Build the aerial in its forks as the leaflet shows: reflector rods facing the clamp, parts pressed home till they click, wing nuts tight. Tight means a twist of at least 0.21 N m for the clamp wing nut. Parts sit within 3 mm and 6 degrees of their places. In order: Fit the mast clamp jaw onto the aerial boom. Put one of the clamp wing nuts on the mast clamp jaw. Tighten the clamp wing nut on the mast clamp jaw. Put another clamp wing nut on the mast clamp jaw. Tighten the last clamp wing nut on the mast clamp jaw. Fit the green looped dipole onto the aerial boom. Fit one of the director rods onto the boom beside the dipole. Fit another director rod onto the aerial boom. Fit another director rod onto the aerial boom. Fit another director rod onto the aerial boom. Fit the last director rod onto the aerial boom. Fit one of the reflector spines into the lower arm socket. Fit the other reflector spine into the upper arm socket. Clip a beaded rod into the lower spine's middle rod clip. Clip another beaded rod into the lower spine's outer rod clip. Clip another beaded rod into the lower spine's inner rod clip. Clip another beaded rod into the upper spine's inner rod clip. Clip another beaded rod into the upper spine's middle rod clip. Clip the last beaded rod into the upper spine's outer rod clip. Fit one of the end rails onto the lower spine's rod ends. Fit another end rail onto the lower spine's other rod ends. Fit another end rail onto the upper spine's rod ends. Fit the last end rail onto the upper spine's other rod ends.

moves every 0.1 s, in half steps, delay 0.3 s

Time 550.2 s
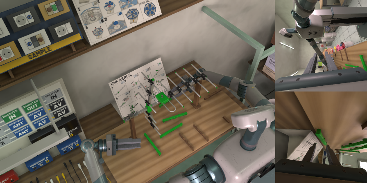C550 R533900571418550472533500405044e646842532 L482823434599513511487599492034e452844356

R504510498
R504502498
R504498498500500500485
hold
hold
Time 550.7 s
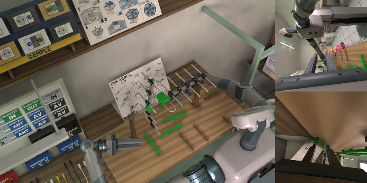C550 R532907571418550472533500405044e643846530 L482823434599513511487599492034e452844356

hold
R502496499500500500471
hold
hold
hold
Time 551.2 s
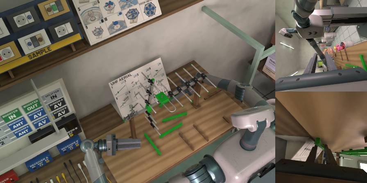C550 R532907571418550472533500405029e643846530 L482823434599513511487599492034e452844356

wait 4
R501490497 L512510496502496499500
R501480497 L521526498504490496500
R504466498 L529554508506480490500e539554462
R504456498 L527576522509472487500e559584466
R504456498 L515594548508466485500e577612492
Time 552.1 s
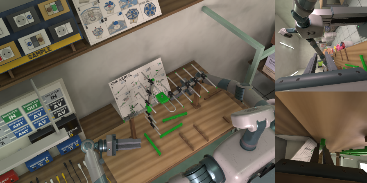C550 R532906571418551472533500405014e643845530 L484825434598513513488599493034e453845353

R502464499 L500602572508462485500e582618519
L491604588505462484500e577604533
L493606596506462486500e574590534
L501604596505462488500e588594541
L514604594506460490497e598596538
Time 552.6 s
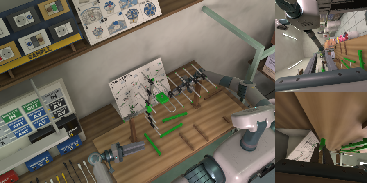C550 R532898571418551472532500405014e647842532 L486844445593501536500600497034e468866351

L530600590508458489500e608592528
R504496498 L545596589508458489500e612582517
L555586591508460489500e612572517
L558574596507462492500
L547556606504468494500
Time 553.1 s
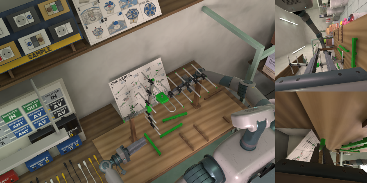C550 R532898571418551472533500405014e647842532 L488864463581491558509600503031e483882357

L535540612502472495500
L518524598498480496500
L508514572498488496500
L500504540
hold
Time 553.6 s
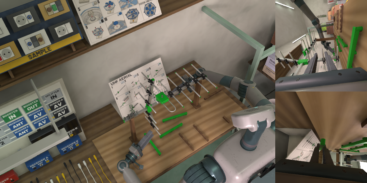C550 R533898571418550472533500405014e647842532 L498878487563484576514599510031e506895367

hold
hold
hold
hold
R499498498 L499498498
hold
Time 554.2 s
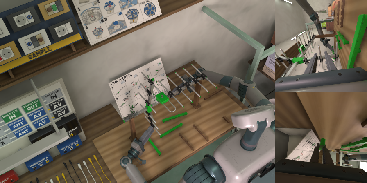C550 R533898571418550472533500405014e647842532 L498879492561484578515599509031e507896371

hold
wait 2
R501496497e491508496
Re488520490
Re486530485
R501498497e485534483 L501498497
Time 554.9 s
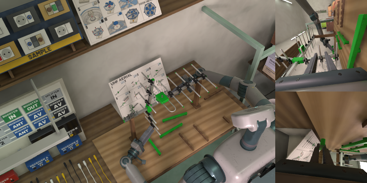C550 R532898571418550472533500405014e646842532 L498879492561484578515599509031e507896371

Re484534481
Re481534480
Re478534480
hold
Re483518488
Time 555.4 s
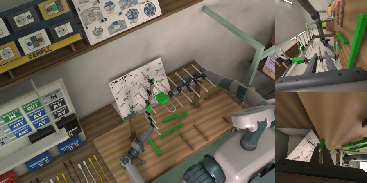C550 R532898571418550472533500406014e645849529 L498879492561484578515599509031e507896370

hold
hold
hold
hold
R506492504503496496500 L504496504
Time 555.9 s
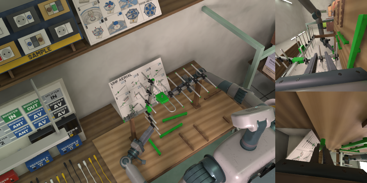C550 R532898571418550472533500405014e643853526 L498879492561484578515599509031e507896370

R513488513507494492500 L510494511
R525478528513488482500 L517492520
R536472540518484473500 L523492527
R543464550521480467500 L523492528
R547464552524476463500 L522492525
R551466552527476464500 L514494515
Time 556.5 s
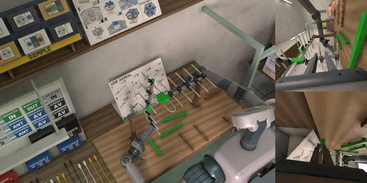C550 R534897573421555471536502407014e642849528 L499878494561484578515599509031e507896372

R553468552528474466500 L509496509
R558472549528474468500
R558472547528472468500 L503498501500498500469
R560476543529472469500
R562476543530472471500 L501498497
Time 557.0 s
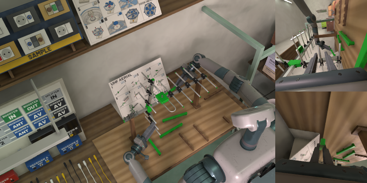C550 R545890586445578471553507416014e632829536 L503877499561484578514599509031e509896375

R565480539528472472500
R568482537528470472500
R568482533529470474500
R571482529530470476500e538476512
R573482526530470476500
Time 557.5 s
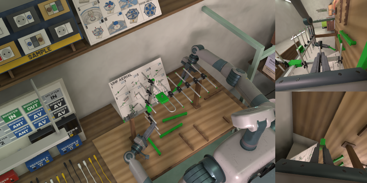C550 R556886594466592479570510429014e628820538 L503876499560483578515598510006e509896375

R576484522530468476500
R578484517529468478500
R578484512529468478500
R580486507528468479500
R580486502529468478500
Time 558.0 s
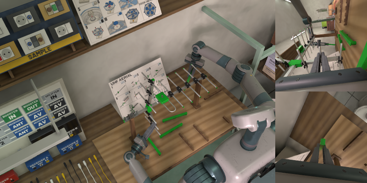C550 R572882601487599496585509449014e637815540 L503876499560483578515598510006e509897375

R580486498529468478500
R580486493530466480500
R580486486529466481500
R579486480529466481500
R578486472528466479500e590488483
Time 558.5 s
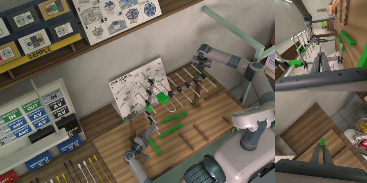C550 R588880603502599517596503472014e656814541 L503876499560483578515598510006e509897375

R576488464528466479500e590488479
R571488455529466481500e593486475
R568490443527466482500
R561492431527464482500
R553492419524464481500
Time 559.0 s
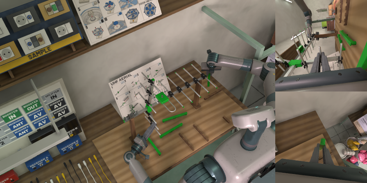C550 R607877598509591541600490499014e681811536 L503876499560483578515598510006e509896375

R538494402522464482500
R522496388520464481500
R499500375514466484500
R479500370510470484500
R458502369503474487500
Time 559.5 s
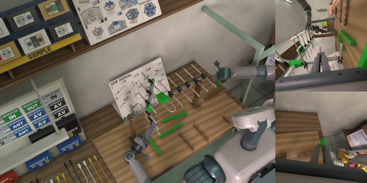C550 R618875584507581559595477520014e696810531 L503876499560483578515598510006e509897375

R442504372496478488500
R426504376491484491500
R413502382488488490500
R405500387485490492500e355520542
R397498391481492494500e346494542
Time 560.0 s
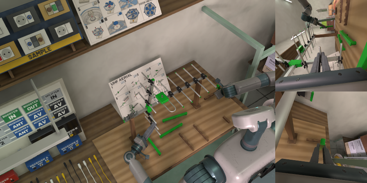C550 R613876558501576565586466539014e694814531 L503876499560483578515598510006e509897376

R395494394476494497500e342458538
R392490398473496496500e337426533
R391484400471498497500e342402524
R390478403470500497500e351400511
R393470404466502499500e369418497
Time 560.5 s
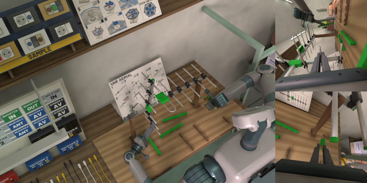C550 R593876534500583556581467549014e665816539 L503876499560483578515598510006e509896376

R394462406465502502500
R396454405464502505500
R398448406468504507500
R399448408476504510500
R396454409487504513500
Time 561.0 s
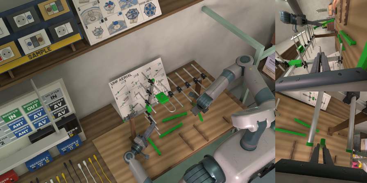C550 R568871512501594535580478556014e630797541 L503876499560483578515598510006e509897376

R391470418501502515500
R385490428514500515500
R379514443525500514500
R375530453530498511500
R376540464534498510500
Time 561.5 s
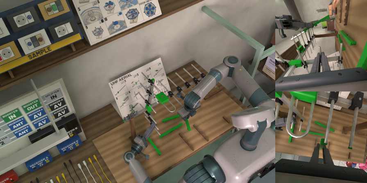C550 R547862495495597523583491556014e613794537 L503876499560483578515598510006e509897376

R384542471533498508500
R407536480529498508500
R435526486519498506500
R465514493512498505500
hold
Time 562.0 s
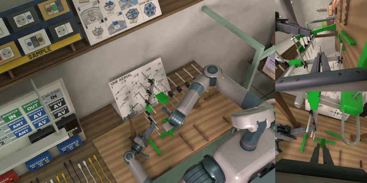C550 R521868485489590542583485554014e583796521 L503876499560483578515598510006e509897376

hold
R503500501
hold
hold
hold
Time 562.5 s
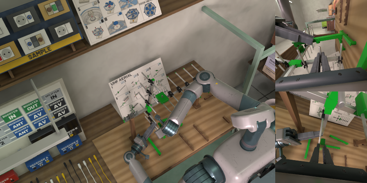C550 R512871484486585550583483553014e575798514 L503876499560483578515598510006e509897376

hold
hold
hold
R504498500
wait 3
R500500500
R498500501
R493502499
R490502498503500501500
R488502499
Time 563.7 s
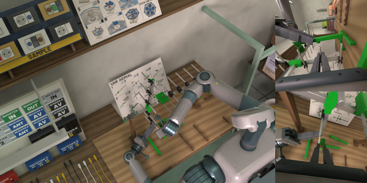C550 R512872484486585550583482553014e575798514 L503876499560483578515598510006e509897376

R488502499504500503500
hold
R496500500
R497498504
R496498506
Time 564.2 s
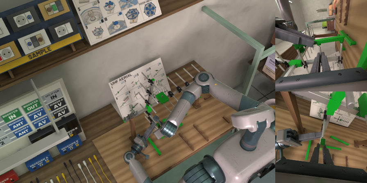C550 R510872484486585551583482553014e573798512 L503876499560483578515598510006e509897376

R497498508
R496498511
R496498511
R496498511
R495498512
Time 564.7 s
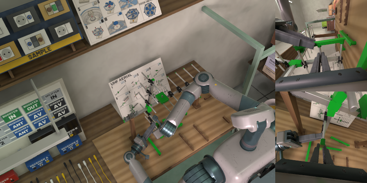C550 R508873485485584552583482553014e573798512 L503876499560483578515598510006e509897376

R495498512
R494498514
R496498511
hold
hold
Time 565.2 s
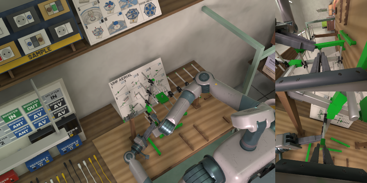C550 R507873487485585551583483553014e574798513 L503876499560483578515598510006e509897376

R499498507 L505506493
R496498511 L508506489
R496498513 L509506487
R494500514 L512506483
R495500516
R495500516
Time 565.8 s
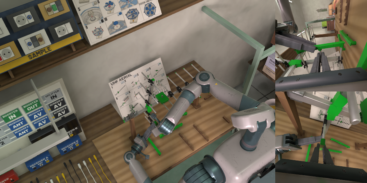C550 R506872488485585551583483553014e574798513 L503876499560483578515598510006e509897376

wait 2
R496500513 L508508489
R498500510 L507508492
R501500506 L504508494
R502498504500500500516 L503508496498500501525
R503498501
hold
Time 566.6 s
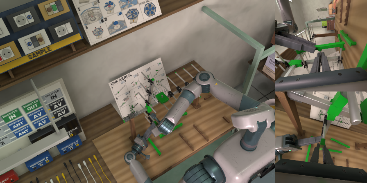C550 R506872488485585551583483553014e574798513 L503876499559483579515598510006e510897375

L502498499501500502500
L504498498
R504498496 L500500496
R507498492 L495500489
R512496485 L486502476e487494484
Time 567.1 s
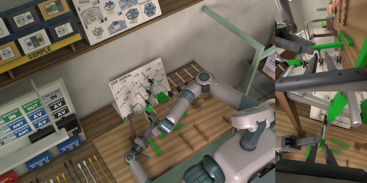C550 R506872488485585551583482553030e574798513 L503878498559484579515598509031e510897374

R518494478 L479502463e485494474
R524492472 L473490451e480492465
R533490472499500498500 L470472441e478490457
R545488482497502495500e504474504 L469442430e473486446
R561486496495504491500e513454513 L471422421e468482438
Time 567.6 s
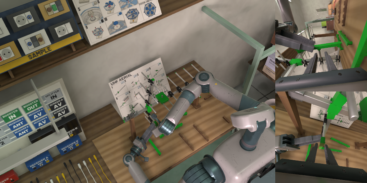C550 R508872485485585551583483553030e574798512 L500878494559484579515598509031e508896370

R581482513496506488500e529446526 L470404414e464476433
R599478526495508485500e540432531 L470398410
R615476540495508482500e557436543 L469394408
R626474550495508480500e574450552 L469394408
R634476556493508481500e588468559 L469394408
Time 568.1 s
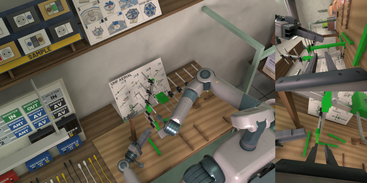C550 R517870483489586550583480552030e576792514 L493867480559484579514599509031e503893359

R635476559492510479500 L471394407
R635478562489510479500 L471394407
R634478560487508480500 L471394407
R632478561484508481500 L470396410e463456449
R630478562480506483500 L473402415e465456453
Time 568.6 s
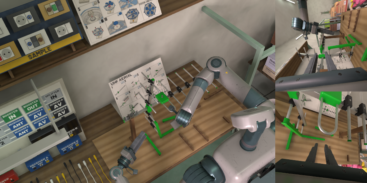C550 R545865495504589546583471548030e597780528 L485843459559485579514599509031e493884342

R628480563476506488500 L479422432e471464465
R626482564473506491500 L486442451e480476479
R626486562473506496500 L493466472
R626488562473504500500
R626490557475502504500
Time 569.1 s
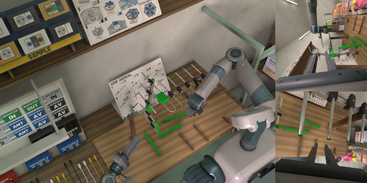C550 R573860508517593532581468549030e629778539 L479823442559484579514599509031e487875332

R625492556478502509500
R626494550480502513500e705518466
R626498546481502516500e703528449
R625500538482502518500e697538434
R617502532485500519500
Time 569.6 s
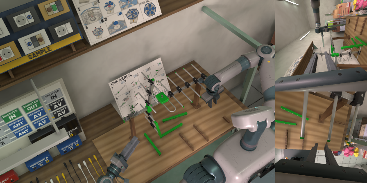C550 R596858519516598515583478552030e664781540 L478820439559484579515598509031e486875331

R595502524488500515500
R566500516492500511500
R535500507
R514500502
R504500500500500500500
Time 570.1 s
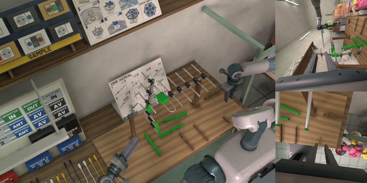C550 R621858527503600502585496553030e704788527 L478820439559484579514598509031e486875331

hold
hold
hold
R501498497
hold
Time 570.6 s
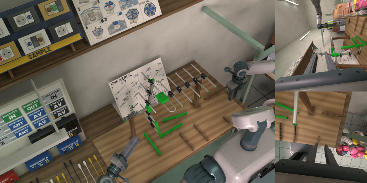C550 R626859529500600500585499553030e710789523 L478820439559484579515598509031e486875331

R498498496
hold
R500498496
hold
R501498497
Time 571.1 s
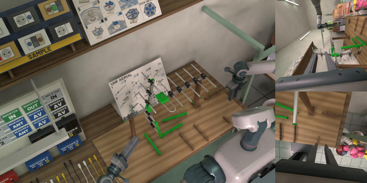C550 R626859528500600500585499553030e710789523 L478820439559484579515598509031e486875331

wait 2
B500504500
B500517500
B500532500
B500543499
B500545500
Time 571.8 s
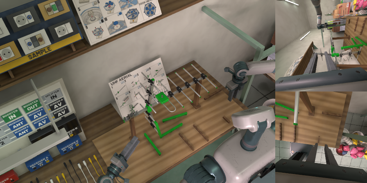C550 R625859528500600500585500553030e710789523 L478820439559484579514599509031e486875331

B500538500
B500523500
hold
hold
hold
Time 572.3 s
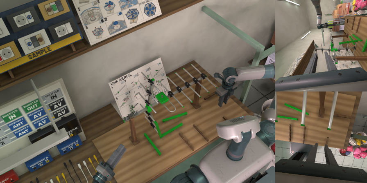C550 R607858517501600501585499553030e693789512 L459821428559483579515598510031e469875321

hold
hold
hold
hold
hold
